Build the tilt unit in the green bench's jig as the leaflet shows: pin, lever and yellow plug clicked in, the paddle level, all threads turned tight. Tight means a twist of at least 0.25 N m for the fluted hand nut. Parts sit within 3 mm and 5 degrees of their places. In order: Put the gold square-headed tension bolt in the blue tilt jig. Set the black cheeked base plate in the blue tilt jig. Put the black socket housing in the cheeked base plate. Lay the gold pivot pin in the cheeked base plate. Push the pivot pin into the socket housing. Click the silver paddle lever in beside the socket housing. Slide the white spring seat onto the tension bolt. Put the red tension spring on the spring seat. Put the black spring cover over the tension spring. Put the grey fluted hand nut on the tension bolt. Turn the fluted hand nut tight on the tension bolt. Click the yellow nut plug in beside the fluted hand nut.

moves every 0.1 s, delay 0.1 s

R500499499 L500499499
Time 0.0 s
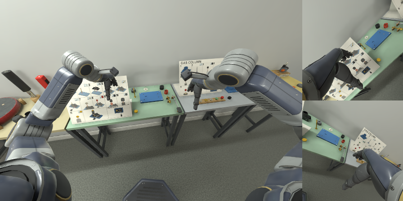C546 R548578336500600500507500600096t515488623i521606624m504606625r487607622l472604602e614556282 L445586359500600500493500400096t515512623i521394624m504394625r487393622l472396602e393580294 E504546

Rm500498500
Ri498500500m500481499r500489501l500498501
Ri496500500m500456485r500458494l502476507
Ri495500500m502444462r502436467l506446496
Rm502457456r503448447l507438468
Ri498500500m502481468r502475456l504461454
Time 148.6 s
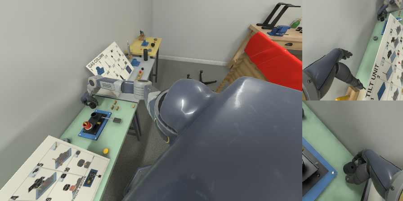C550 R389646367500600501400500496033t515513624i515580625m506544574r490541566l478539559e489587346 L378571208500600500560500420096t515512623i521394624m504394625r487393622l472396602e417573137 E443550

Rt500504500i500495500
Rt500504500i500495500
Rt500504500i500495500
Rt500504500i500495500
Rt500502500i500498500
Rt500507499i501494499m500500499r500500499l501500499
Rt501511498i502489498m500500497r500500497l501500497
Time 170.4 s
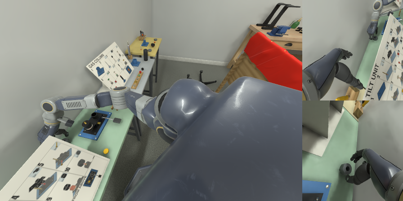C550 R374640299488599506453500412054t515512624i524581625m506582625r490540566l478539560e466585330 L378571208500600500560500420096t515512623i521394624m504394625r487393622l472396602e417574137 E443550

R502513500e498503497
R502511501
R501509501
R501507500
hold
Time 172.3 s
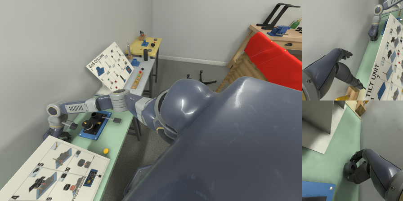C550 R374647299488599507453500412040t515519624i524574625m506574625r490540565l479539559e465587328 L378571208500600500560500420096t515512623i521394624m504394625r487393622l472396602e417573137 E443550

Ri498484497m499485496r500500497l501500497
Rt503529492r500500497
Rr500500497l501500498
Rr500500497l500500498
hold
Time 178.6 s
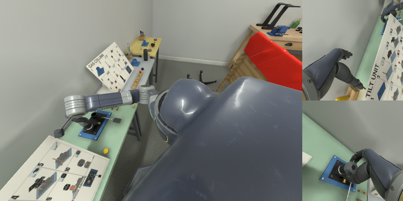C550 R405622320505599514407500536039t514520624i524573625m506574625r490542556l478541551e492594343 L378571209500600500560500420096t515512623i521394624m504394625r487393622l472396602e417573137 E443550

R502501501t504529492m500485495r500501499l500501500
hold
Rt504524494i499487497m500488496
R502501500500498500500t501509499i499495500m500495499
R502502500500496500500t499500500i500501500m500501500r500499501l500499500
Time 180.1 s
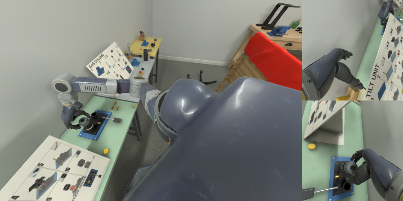C550 R405622320516596521441526423054t515512624i524581625m506581625r490540564l478540556e484582346 L378571208500600500560500420096t515512623i521394624m504394625r487393622l472396602e417573137 E443550

R504499500500448501500r500500502l500500502
R503500500500448501500
R503500501500448500500e476485488
R504499501500448500500l501499501
R504499501500448500500
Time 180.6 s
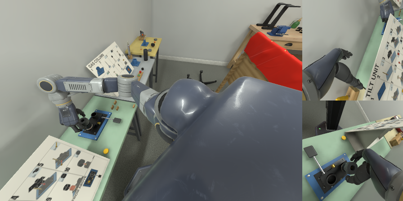C550 R406622320489597523542526413054t515512624i524581625m506581625r490540566l478539559e471574340 L378571208500600500560500420096t515512623i521394624m504394625r487393622l472396602e417573137 E443550

R503500501500448500500e483486489
R502500502500448500500e486477493
R502499503500449500500e489472496
R502499502500466500500
R502499500500487500500e498491499
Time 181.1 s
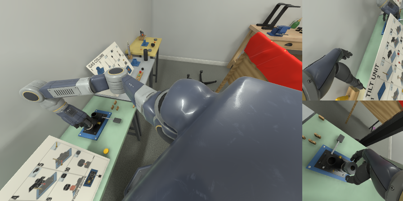C550 R406622320475597506594526477054t515512624i524581625m506581625r490540566l479539559e465564337 L378571208500600500560500420096t515512623i521394624m504394625r487393622l472396602e417573137 E443550

hold
hold
R501500500500503500500t500503500i500497500m501498500
R501500500500505500500t500505500i500495500m501495500
R501500500500507500500i500495500
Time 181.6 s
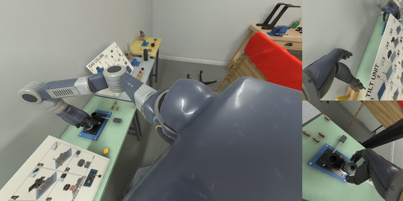C550 R406622320475597507594526477051t515513624i524579625m506580625r490540566l479539559e465563337 L378571208500600500560500420096t515512623i521394624m504394625r487393622l472396602e417573137 E443550

R501500500500513500500t500505500i500495500m500495500
R501500499500529501500t500504500i500495500m500495500
R501500498500545501500t500499500i500499500m500495500e508508507
R500500498500552500500t501506499i499498499m499497499
R499500499500553500500t502518497i499493499m499493498r500500498l500501498
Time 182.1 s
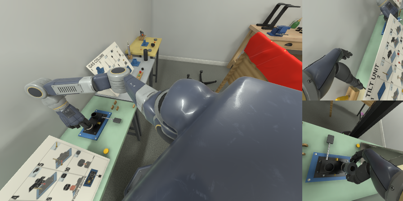C550 R406622320482597519569526432044t514516625i524574626m507575626r490540566l479539559e467566339 L378571208500600500560500420096t515512623i521394624m504394625r487393622l472396602e417574137 E443550

R499500500500553501500t504530493i499487497m499489496r500500497l500500497e519509514
R499500500500553501500t504530492i499486497m500487496l501500497
R500500500500553500500t503530491i498484496m500484495r500500497l501500497e523508514
R500500501500553500500r500500497
R499500501500553501500i498484496m499484495l500500498e522505512
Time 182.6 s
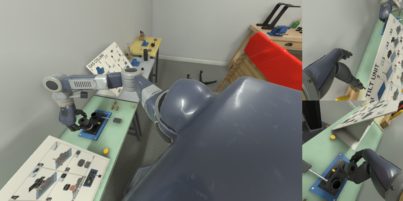C550 R405622320509596525469527409039t514519624i524573625m507575625r491540562l479539555e480571347 L378571208500600500560500420096t515512623i521394624m504394625r487393622l472396602e417573137 E443550

R499500502500553501500r500500497l500500498
R500500503500553500500e518499509
R500500502500553500500r499500497l500501498
R501500502500553500500e508493505
R501500503500553500500
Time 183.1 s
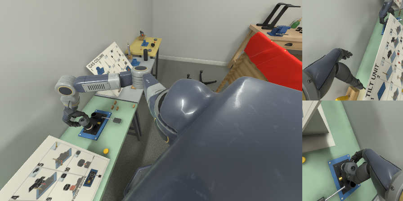C550 R405622320526596506406526478039t514519624i524573625m506575625r490540558l479540552e489570352 L378571208500600500560500420096t515512623i521394624m504394625r487393622l472396602e417574137 E443550

R501500503500553500500r500501499l500501499
R502500502500553500500e491496497
R503500501500553500500
R503500502500554500500r500501499l500501499e482497492
R503500501500554500500
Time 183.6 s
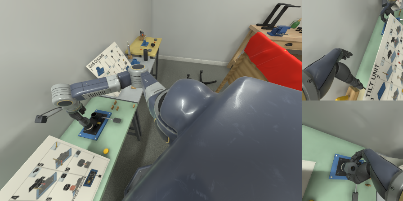C550 R405622320520597483425526561039t514520624i524573625m506575625r490540557l478541552e486569351 L378571208500600500560500420096t515512623i521394624m504394625r487393622l472396602e417573137 E443550

R503500501500549499500
R503500500500530500500t504530492r500502499e486502491
R502500500500511500500
hold
hold
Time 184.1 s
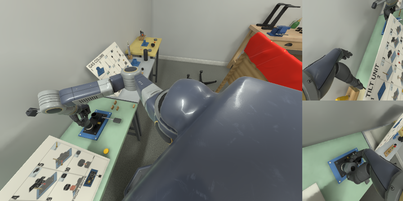C550 R405622320508597475472526592039t515519624i524573625m506574625r490543556l478542551e478569346 L378571208500600500560500420096t515512623i521394624m504394625r487393622l472396602e417574137 E443550

R501500500500497500500t503523495i498488498m500488497
R501501500500495500500t501508499i499496499m500496499
R501501500500493500500t500499500i500501500m500501500
R501501500500487500500t499499500i500502500m500503500
R500500499500471500500t499498500i500503500m500504500e512497508
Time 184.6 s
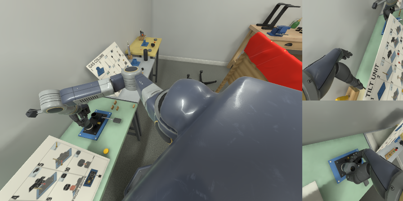C550 R405622320510597476463526589042t515517625i524574625m506575625r490543556l478542551e479569347 L378571208500600500560500420096t515512623i521394624m504394625r487393622l472396602e417574137 E443550

R500500499499455500500t499497500i500504500m500505500
R500499499500448500500t499494500i500507500m500506500r500498504l500498504e520498511
R500498498500446501500i500506500m500502500r500499504l500499503
R500498498499447501500t500498500i500503500r500498507l501498506e514501506
R501499498499447501500t501501500
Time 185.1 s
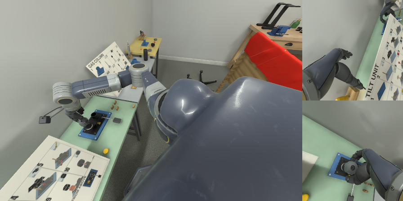C550 R405622320526596495406527519055t514511625i524582625m506581625r490541560l478540554e488568352 L378571208500600500560500420096t515512623i521394624m504394625r487393622l472396602e417573137 E443550

R501499498500447501500i500499500r500499505l500500503
R502500498500447501500r500500502l500500502
R502500498500447500500r500500502l500500502e490503495
R502499498500447500500
R503499498500447501500
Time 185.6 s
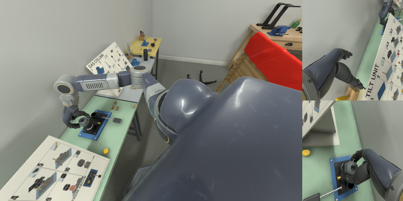C550 R405622320520596517427527437053t515513625i524581625m506581625r490540565l479539559e487571351 L378571208500600500560500420096t515512623i521394624m504394625r487393622l472396602e417573137 E443550

R504500499499447500500l500500501e480498489
R504500500500447500500e475494487
R503499500500447501500e475492486
R503499500500447500500
R503499501500447500500
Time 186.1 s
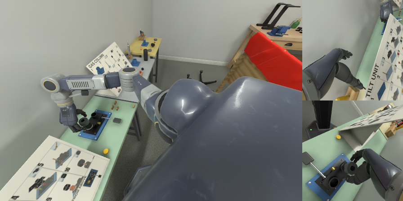C550 R406622319493597525525526407053t515513625i524581625m506581625r490540566l478539560e473569343 L378571208500600500560500420096t515512623i521394624m504394625r487393622l472396602e417574137 E443550

R503500502500447500500e479490485
R503500502500447500500
R503499502500447500500
R503499502500451500500e490491492
R502500502500470500500
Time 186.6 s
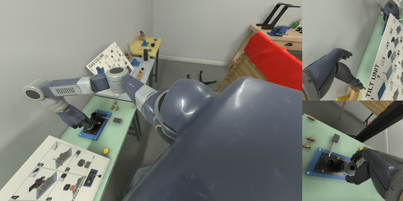C550 R406622320476597510589525463053t515513625i524581625m506581625r490540566l478539560e466565338 L378571208500600500560500420096t515512623i521394624m504394625r487393622l472396602e417573137 E443550

R501500501500490500500
hold
hold
R501499500500502500500t500505500i500495500m500495500
R502499499500504501500
